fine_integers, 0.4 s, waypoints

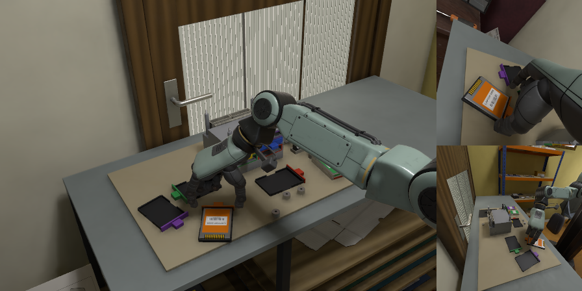R 591 315 51, 9 -2 -100, 36 93 1, 55, tips 19 7 149, 19 107 150, 8 53 83, -14 50 74. Base. Camera -113 491 654, 82 -22 -53, -29 -95 -6
59143,31532,5095,5560,29988,-122,5456,1895,653,14850,1943,10710,15016,804,5327,8291,-1357,4986,7395,0,0,0

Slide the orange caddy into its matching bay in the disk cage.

61234,30769,5009,6018,32606,520,5559,1906,544,14845,1983,10664,15016,804,5227,8897,-1356,4885,7860,-13,0,1
